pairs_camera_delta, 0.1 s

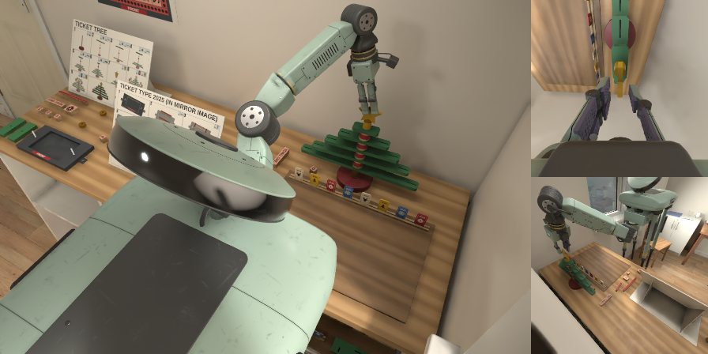R 304 -208 1116, 29 75 60, 42 -66 62, 30. Base. Camera 986, 0 -69 -73

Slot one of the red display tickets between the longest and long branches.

position x=-7 y=-18 z=-24 rotation rx=-1.0 ry=+1.7 rz=-1.2 | base forward=+0 left=+0 turn_left=+0.0
